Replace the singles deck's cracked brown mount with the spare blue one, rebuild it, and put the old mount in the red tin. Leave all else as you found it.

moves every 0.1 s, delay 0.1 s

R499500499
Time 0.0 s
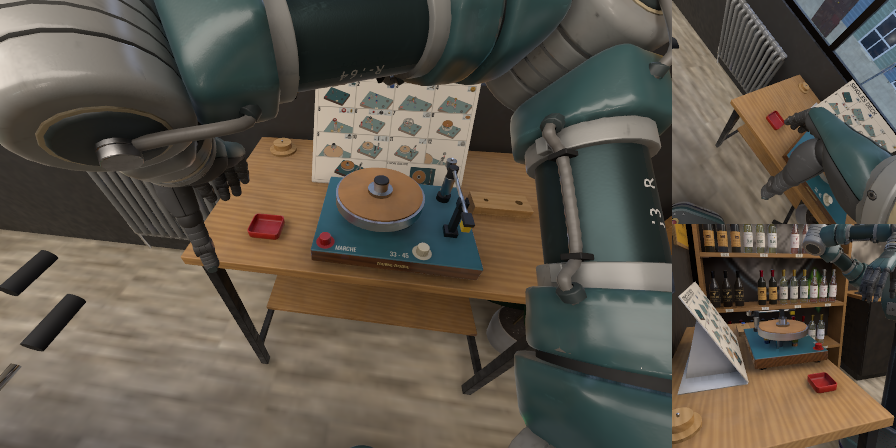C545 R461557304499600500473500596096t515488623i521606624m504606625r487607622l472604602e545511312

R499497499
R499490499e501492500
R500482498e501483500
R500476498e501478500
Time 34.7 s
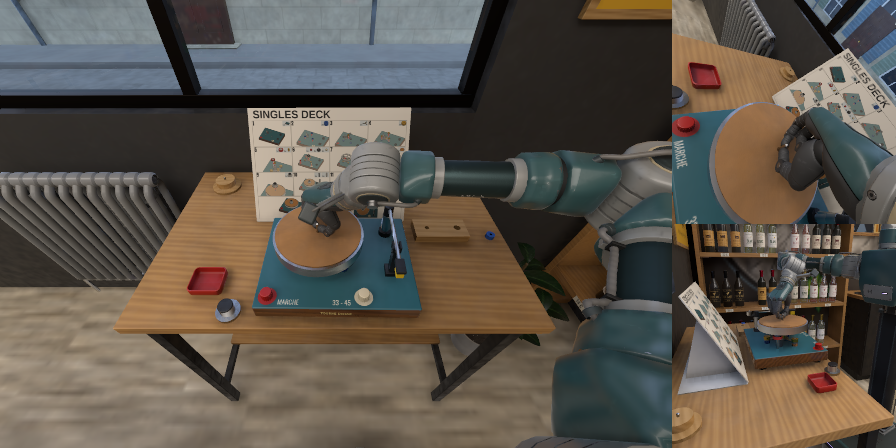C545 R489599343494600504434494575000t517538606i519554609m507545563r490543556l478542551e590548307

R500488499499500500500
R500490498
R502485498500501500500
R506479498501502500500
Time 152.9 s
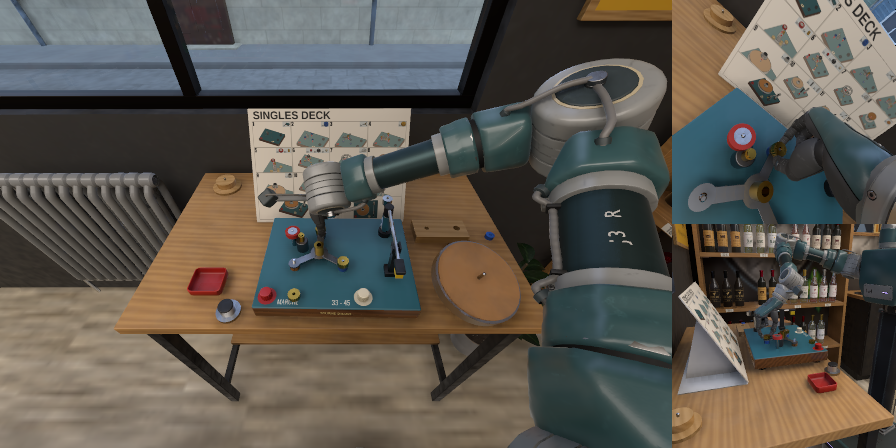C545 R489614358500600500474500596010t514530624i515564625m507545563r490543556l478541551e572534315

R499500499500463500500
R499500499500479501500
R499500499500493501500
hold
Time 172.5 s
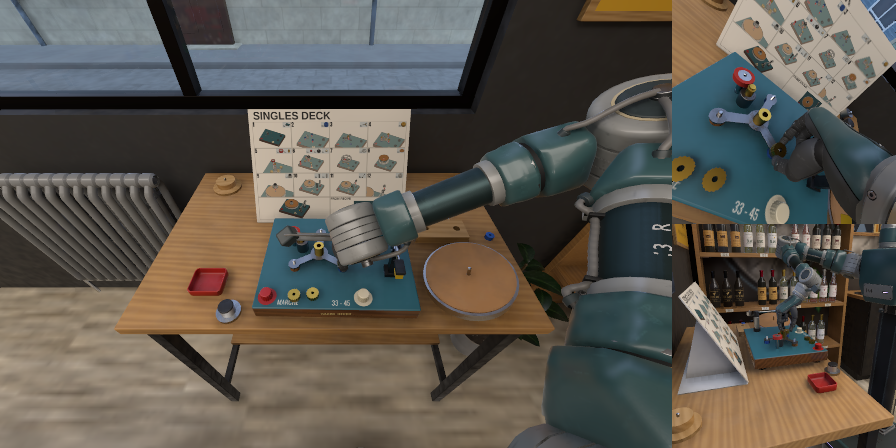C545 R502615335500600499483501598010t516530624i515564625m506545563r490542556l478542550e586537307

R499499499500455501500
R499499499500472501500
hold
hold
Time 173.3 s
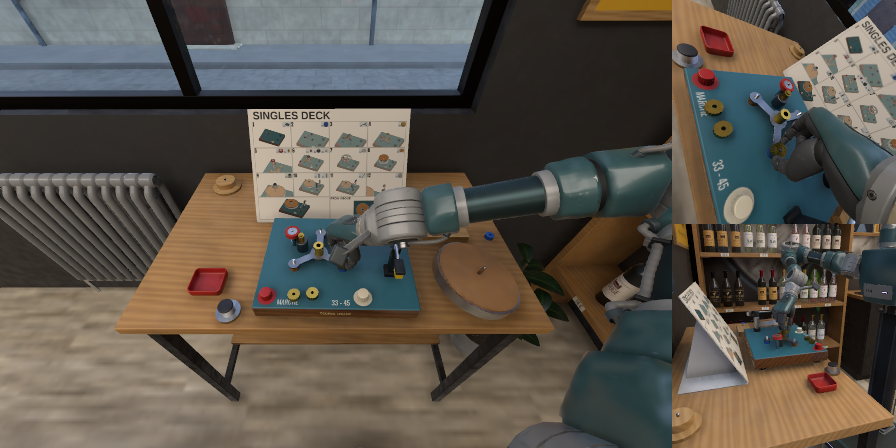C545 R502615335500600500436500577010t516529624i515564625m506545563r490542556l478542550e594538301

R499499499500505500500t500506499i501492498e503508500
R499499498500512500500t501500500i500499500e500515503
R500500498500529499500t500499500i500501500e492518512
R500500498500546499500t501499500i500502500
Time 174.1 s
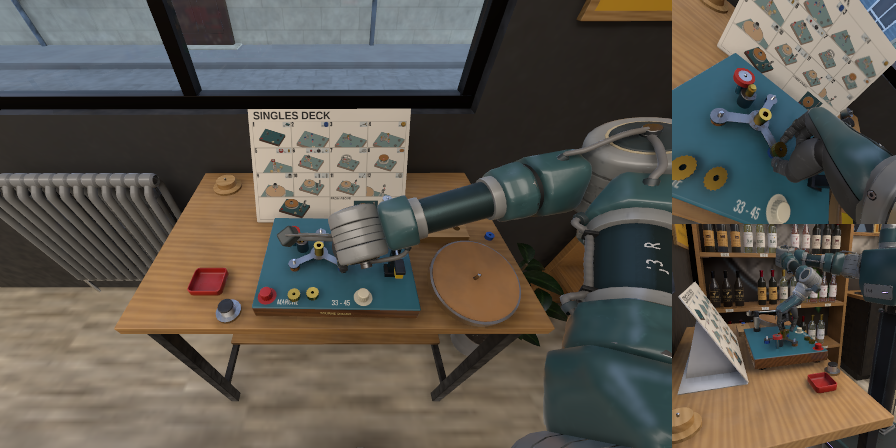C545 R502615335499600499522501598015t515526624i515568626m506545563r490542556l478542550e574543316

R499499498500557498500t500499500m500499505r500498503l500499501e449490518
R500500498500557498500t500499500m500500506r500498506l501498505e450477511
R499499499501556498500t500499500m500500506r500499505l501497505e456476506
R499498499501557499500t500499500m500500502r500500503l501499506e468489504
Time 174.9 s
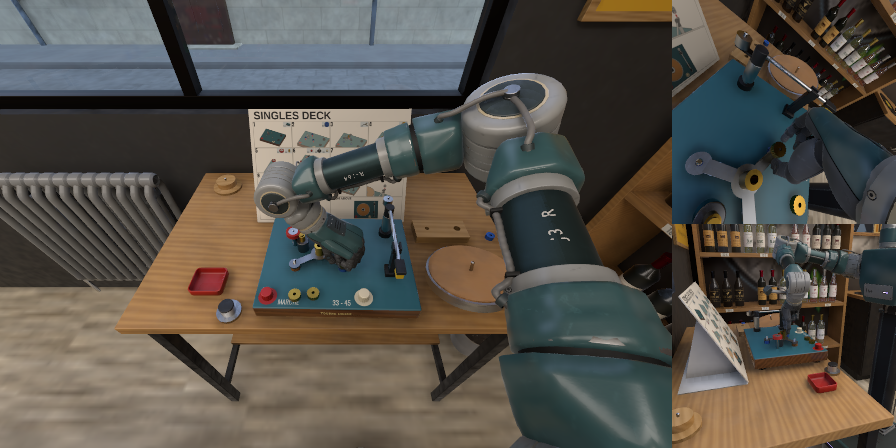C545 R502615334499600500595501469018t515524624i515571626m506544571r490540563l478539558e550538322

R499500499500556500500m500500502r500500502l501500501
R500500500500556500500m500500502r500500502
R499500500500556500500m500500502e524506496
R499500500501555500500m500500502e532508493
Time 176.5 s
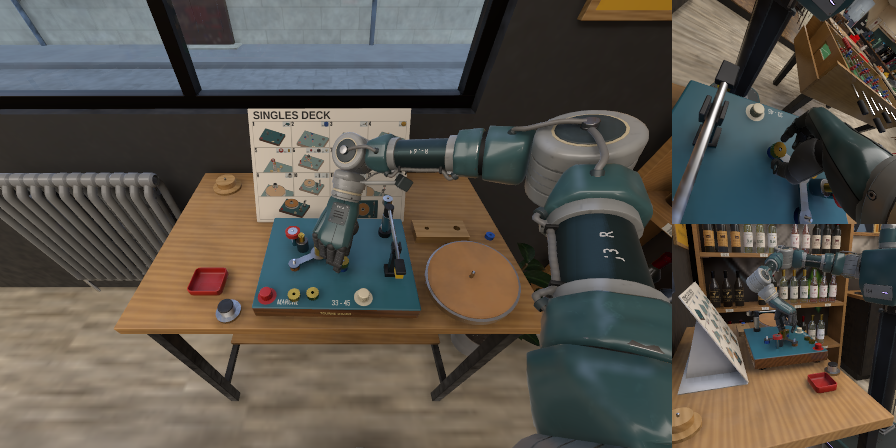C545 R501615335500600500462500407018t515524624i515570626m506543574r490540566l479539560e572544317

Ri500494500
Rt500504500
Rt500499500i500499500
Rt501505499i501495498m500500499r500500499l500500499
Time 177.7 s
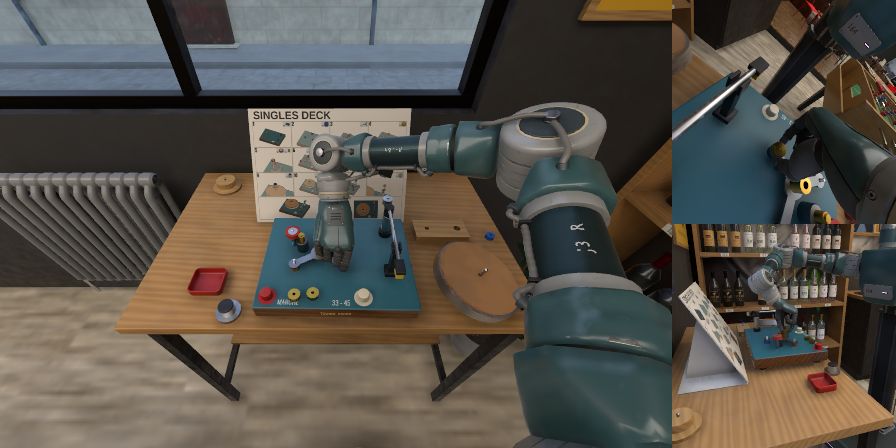C545 R501615334500600500522500403009t516529624i516564625m506544568r490540560l479540554e558543322

R500498499500448500500
R500498499500448499500m500500497r500501498l500501498e478488502
R500499499500448499500e481478499
R500498499500448500500
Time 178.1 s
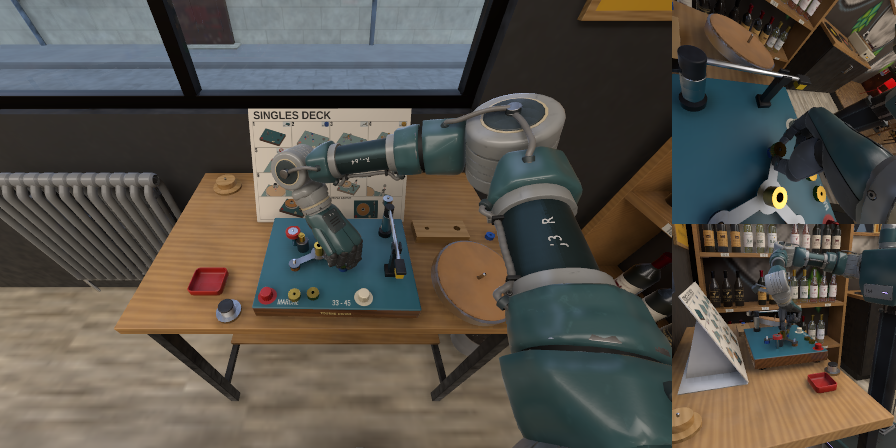C545 R502615334500600500584500446009t515529624i515564625m507544564r490541557l479541552e549538323

R500498499500449500500m500501499r499501499l500501499e497485497
R500498499500449500500
R500498499500448500500
R500498500500448500500
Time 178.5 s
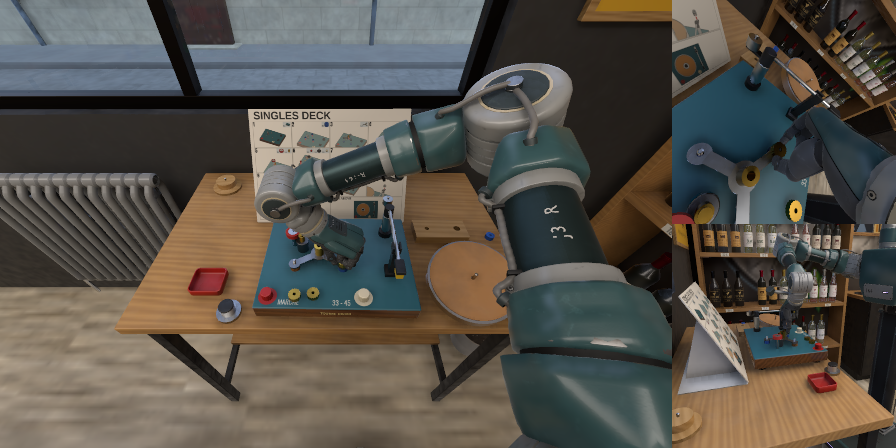C545 R502615334500600500598501519010t515529624i515564625m507545563r490542556l478542551e551533321

R500499500500449500500
R499499500500449500500
R499498499500448500500
R499499499500448500500
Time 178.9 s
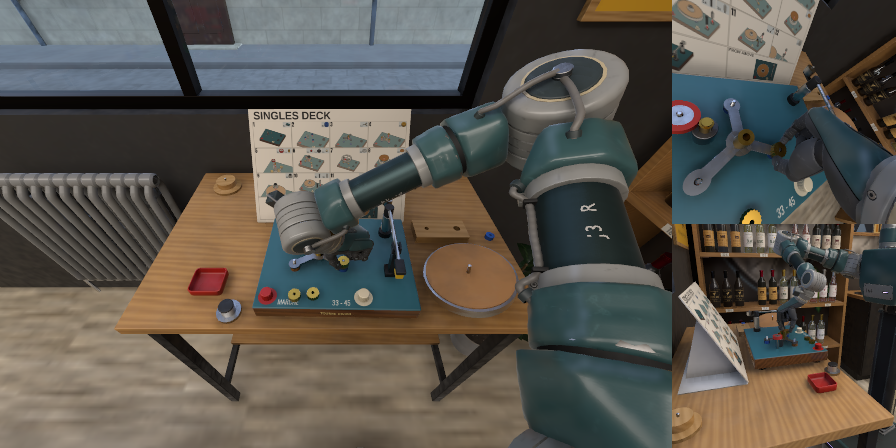C545 R502615335500600499557501582010t515529624i515564625m507545563r490542556l478542551e564530317

R499499499500448501500e555511479
R499499499500448501500e561525475
R499499499500448501500e559531471
R499499498500450501500
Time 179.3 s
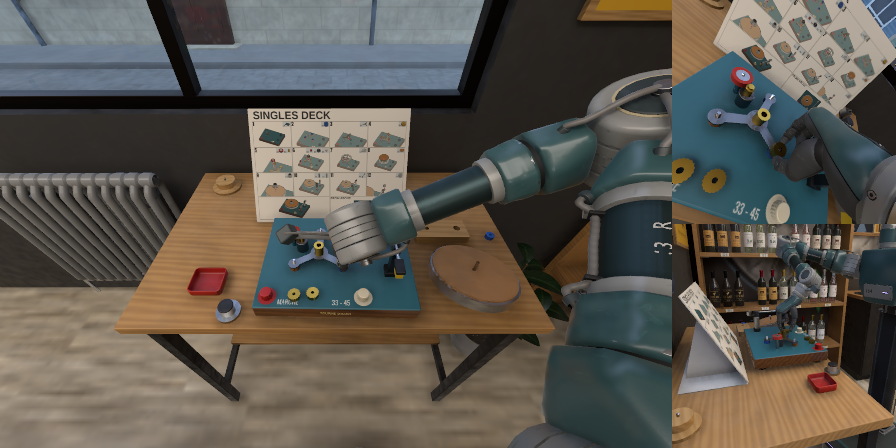C545 R502615335500600499484501599010t515529624i515564625m507545563r490542556l478542551e586538307

R499499499501454501500
R498499499501470501500
hold
hold
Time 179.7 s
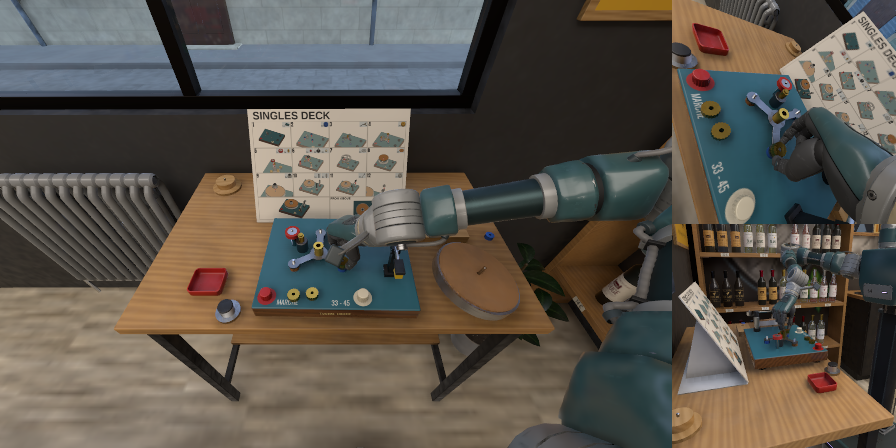C545 R502615335500600501436500577010t515529624i515564625m507545563r490542556l478542551e595540301

hold
hold
R499499498500505500500t501506498i501494498e502506500
R499499498499513500500t500499500i500499500e500513503
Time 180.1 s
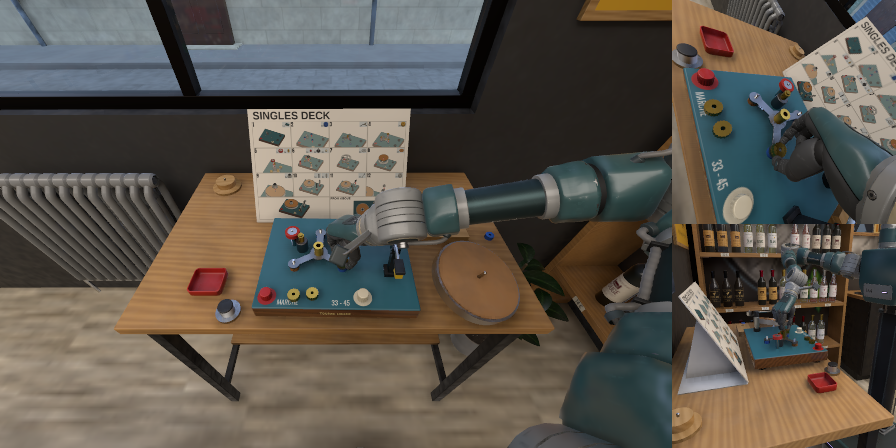C545 R502615335500600501436499577010t515529624i515564625m507545563r490542556l478542551e595541301

R499500498499530499500i500501500e491517513
R499500498500547499500t501498500i500501500
R499500498500556499500t501498500i500501500
R499500498500557500500t500497500i500502500e451496532
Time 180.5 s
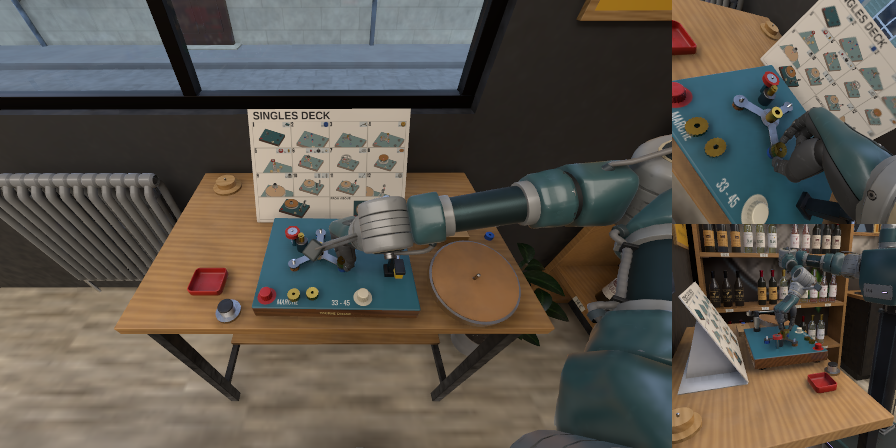C545 R502615335500600500480500598013t515527624i515566625m507545563r490542556l478542551e585545310

R500500499501557499500t500498500e446494529
R500499499501558498500e446495525
R499499498500558498500t500499500m500499503r500499502l500499501e447486519
R499499498500557499500i500501500m500499506r501497503l501497503e450475511
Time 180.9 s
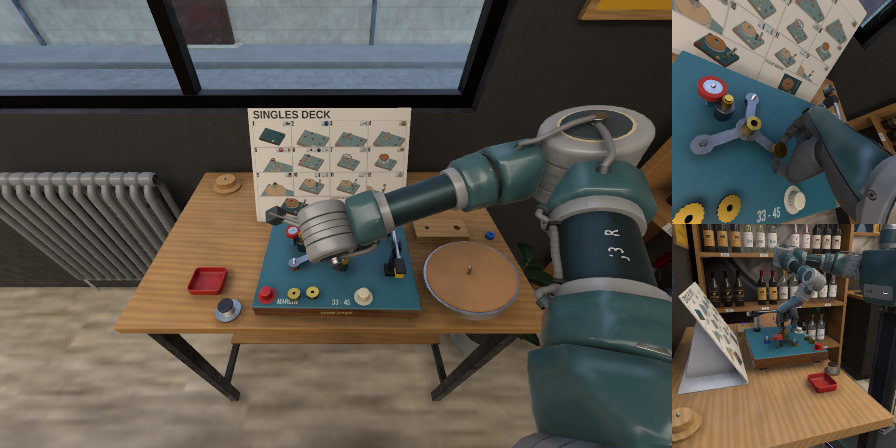C545 R502615335499600500559501581016t515525624i515568625m507545563r490542556l478542551e563541320

R500499498501557498500m500500506r500499506l500499504e457477506
R500499498500558498500t500499500i500501500m500500506r500500504l500499503e466484503
R500498499500558499500m500500502r500499503l500501504e477493502
R499498500500557499500m500500502r500500502l501499504
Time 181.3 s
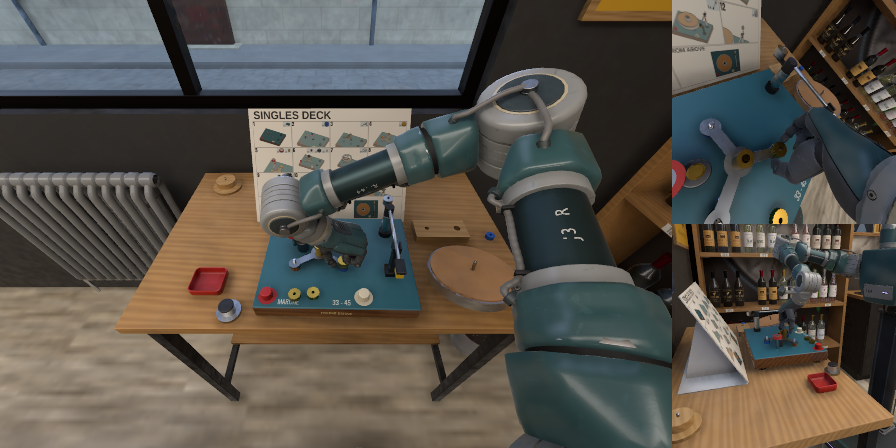C545 R502615334499600500599501511017t515524624i515570625m507544570r490540562l478540555e550534322

R499499499500557499500m500500502r500500502l501499504
R499500499500556500500r500500502e505511502
R499500499500556500500m500500502r500500502
R499500499500556500500m500500502r500500502
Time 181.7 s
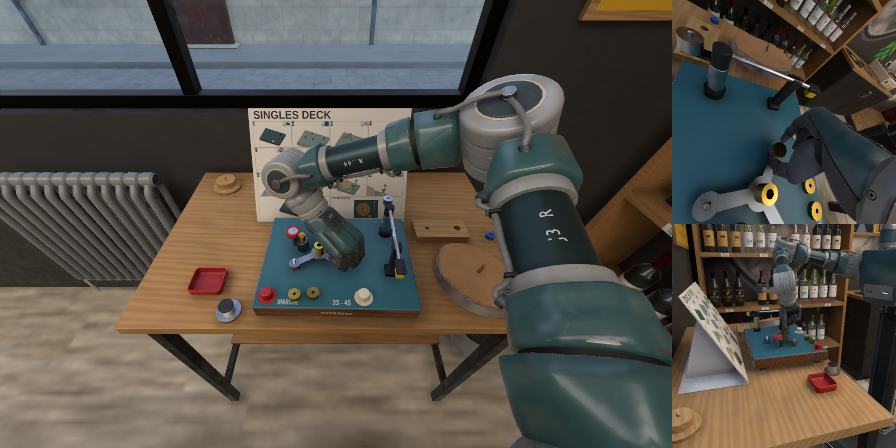C545 R502615334500600500575500433018t515524624i515570625m507543572r490540564l479539559e551538322

R499500499500556500500
R500500499500555500500
R500500499501555500500
R500500499501552500500
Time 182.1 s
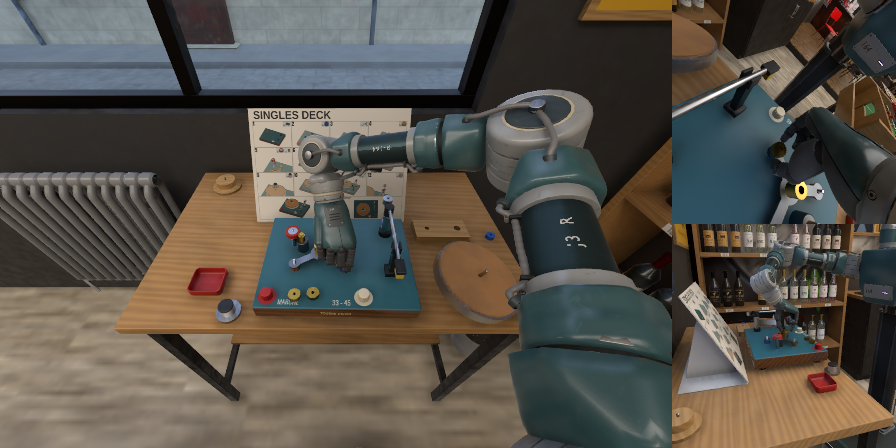C545 R502615335500600500502500400018t515524624i515570625m507543574r490540566l479539560e564541320

R499499499500533501500
R499499499500512501500
hold
hold
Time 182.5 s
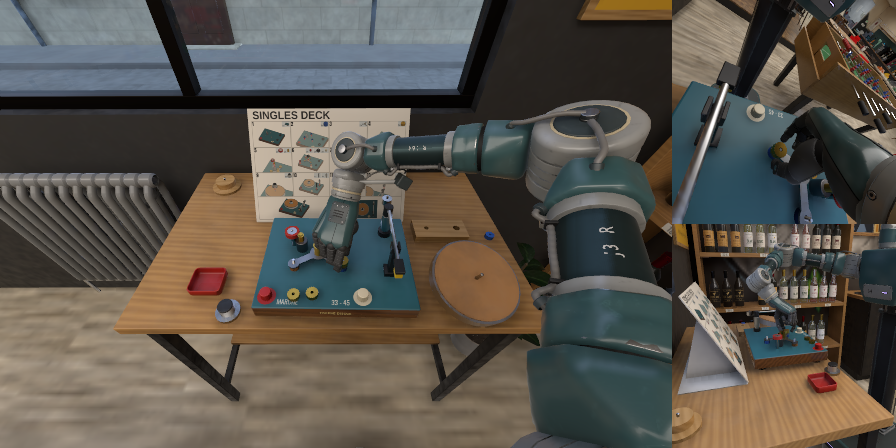C545 R501615335500600500463500407018t515524624i515570625m507543574r490540566l479539560e570542317

hold
Rt500503500i500496500
Rt500504500
Ri500495500
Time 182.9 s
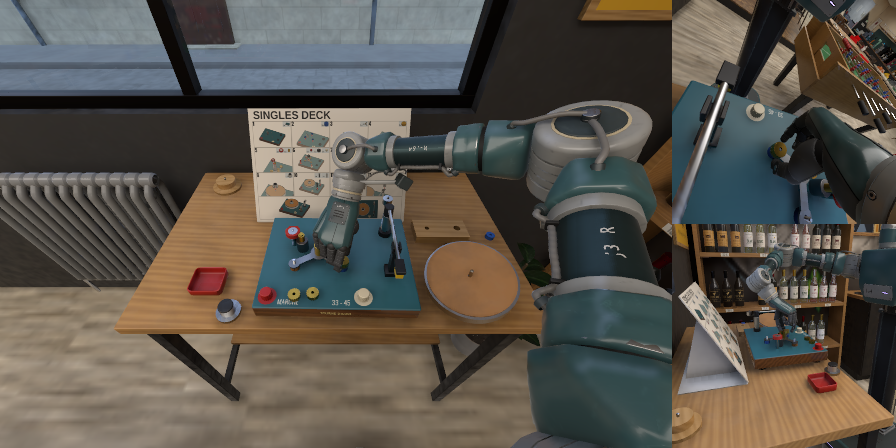C545 R501615335500600500463500407015t515525624i515568625m507543574r490540566l479539560e571542317

Rt500503500i500496500
Rt500503501
Rt500500501i500499500
Rt500503499i500494498m500500499l500500499
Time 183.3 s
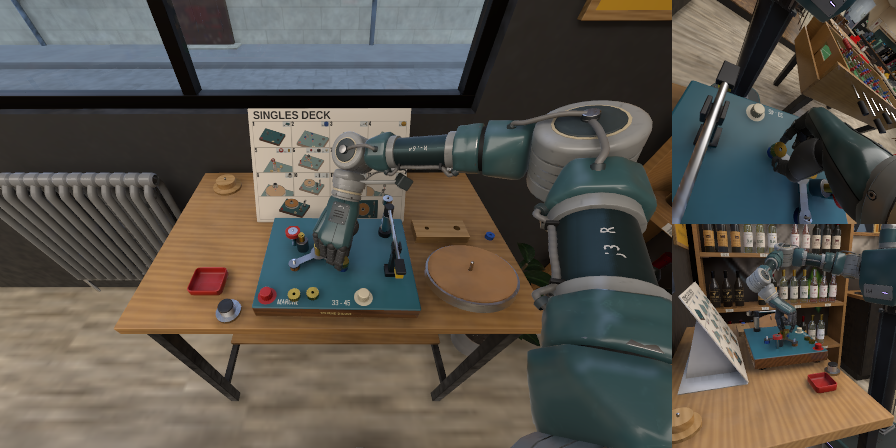C545 R501615335500600500463500407011t515528625i515565626m507543574r490540566l479539560e571542317

Rt501509497i502489497m500500497r500500498l500500498
R499500499500493500500t501513496i502485496r500500497l501500497
R500499499500473500500i502486496m500500497r500500497
R500499498500456500500t501513497i502485496m500500497r500500497l501501497
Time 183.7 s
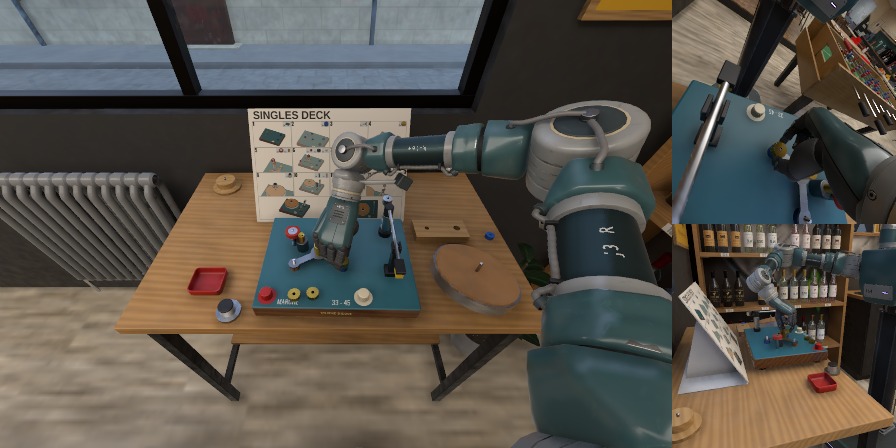C545 R501615335500600500471500404009t515529624i515564625m507543571r490540564l479539557e567542319

R499499498500449500500m500500497r500500497
R499499498500448500500m500500497r500500497l500500498e467495508
R500499498500448499500t500512497i502486496m500500497r500500497l500500498
R500499499500448499500t500510497i502488496m500500497l500500498
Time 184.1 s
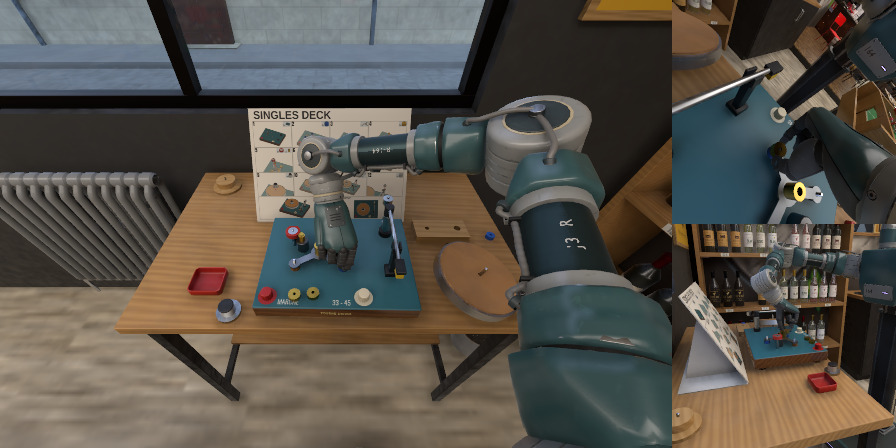C545 R502615334499600500544500410009t516529624i515564626m507544568r490540560l479539554e554541322

R500499499500448500500t500508498i502490497m500500497r500501498l500501498
R500499499500448500500t499507498i501491497m500500497r500501498
R500498499500448500500t500508498m500501498l500501499e492489499
R499499499500448500500t500511497i502488497r500501499l500501499
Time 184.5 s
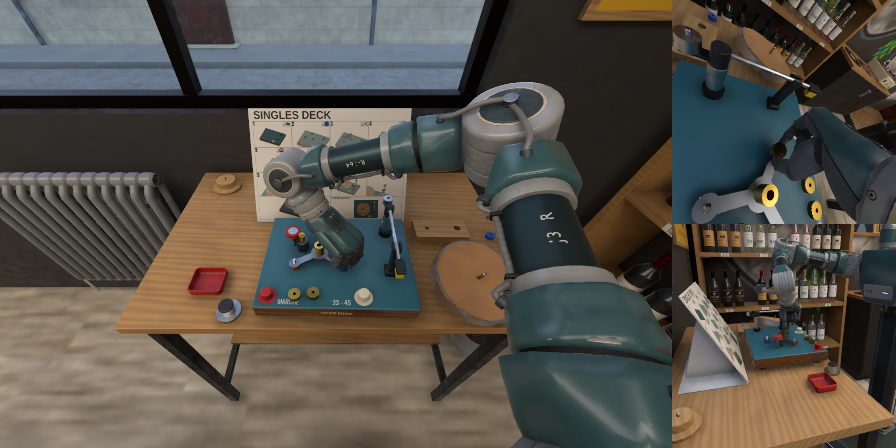C545 R502615334499600499594500466010t515529624i515564625m507544564r490540558l479540552e550537322

R499499499501448500500t500513496i502486496
R500498499501449500500t501513496r499501499l500501499e511488495
R500499499500449500500r499501499
R500499499500448500500t501512497r499502499
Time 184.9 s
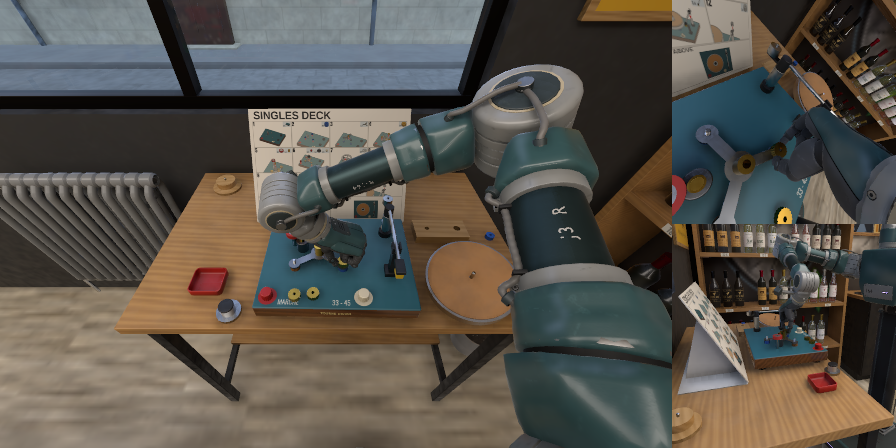C545 R502615335499600500591501541010t515529624i515564626m507545563r490541556l478542551e554533320

R500498499500448500500
R500499499500449500500e537493486
R499499499500449500500e546502483
R499499499500448500500t500511497i502488496e555514479
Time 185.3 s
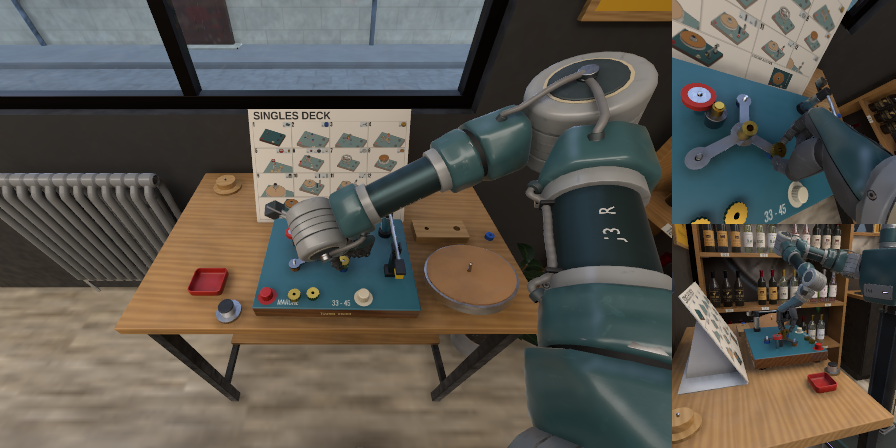C545 R502615335500600500537500593010t516529624i515564626m507545563r490543556l478542551e570531315

R499500499500448501500e559524474
R499500499500449501500
R499499499500450501500t500512497i502486496
R499499499500456501500
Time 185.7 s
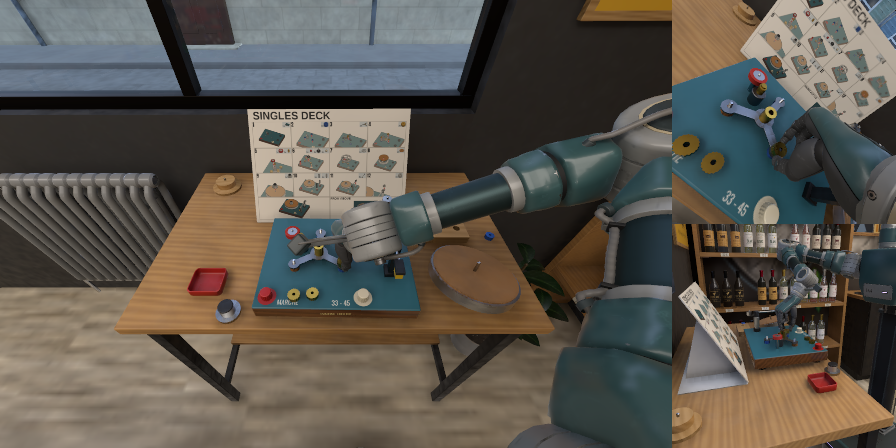C545 R502615335501600500463500593010t515529624i515564625m507545563r490543556l478542551e590537304

R499499499500474501500t500513496i503485495
hold
hold
hold
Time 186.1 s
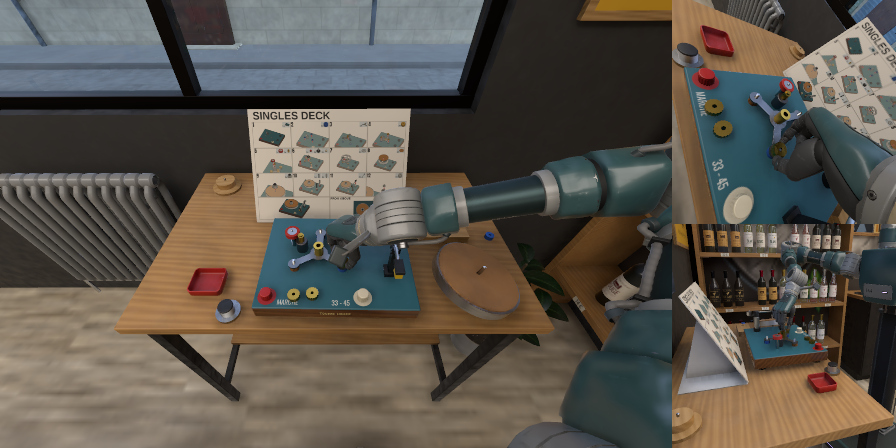C545 R502615335500600501435500576010t514529624i516564625m507545563r490543556l478542551e594538301

hold
R499499499500505500500t501508498i501491498e503507500
R499499498500513500500t500501500i500498500e501515503
R500500498500530500500t500499500i500501500e491518512
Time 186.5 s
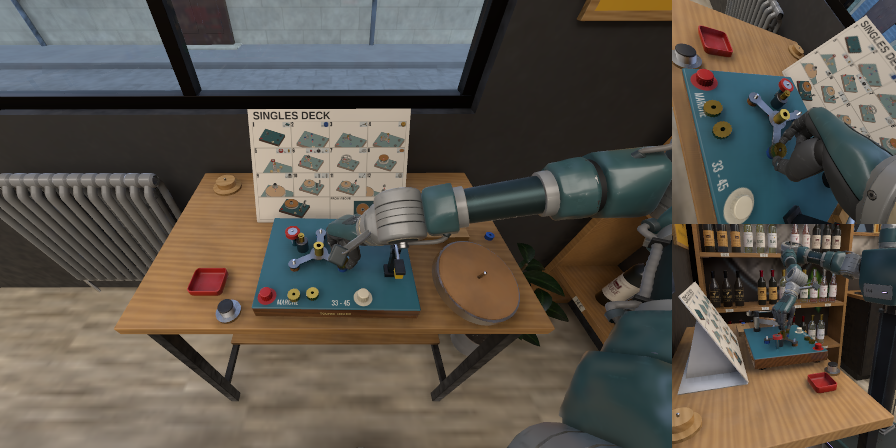C545 R502615335500600500440500580010t514529624i516564625m507545563r490543556l478542551e594540302

R500500498500546499500t501498500i500501500
R499500498500554499500t501498500i500501499
R499499499500556499500t500497500i500501499
R500499499501557499500t500497500i500502500e446494529
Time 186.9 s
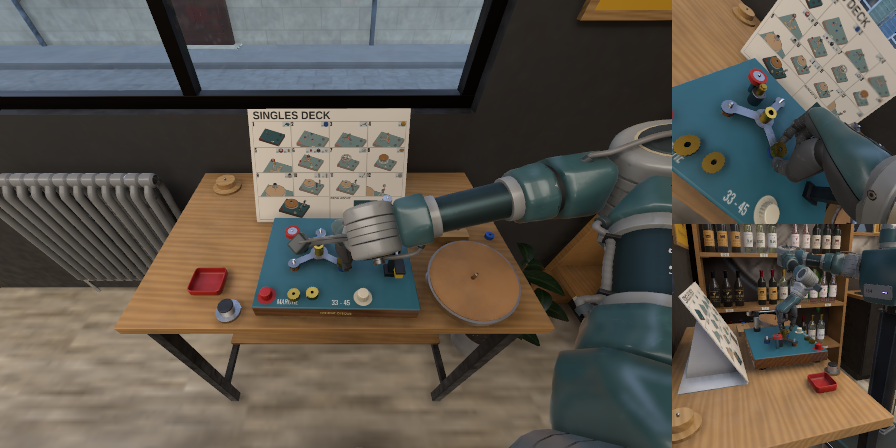C545 R502615335499600499501501600014t514527624i516567625m507545563r490543556l478542551e579543313

R500500498501557499500i500502500
R499500498500557499500m500500502r500499501l500499501e449488517
R499500498499557499500i500501500m500499506r500499502e451479511
R499498499500556498500t501499500m499498507r500498506l501498505e456476506
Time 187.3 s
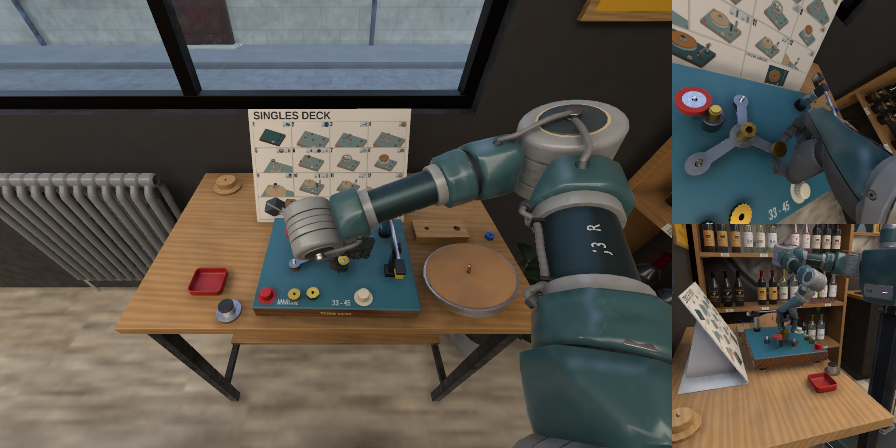C545 R502615334498600500575501566017t514524624i516569625m507544564r490542556l478541551e558538321

R499498499500556499500i499501500m499499507r500499504l501499503e467485503
R499499500500557499500m499500505l501499506
R499499500500557499500m500500502r501498503
R499500500500556500500m500501502l500499504
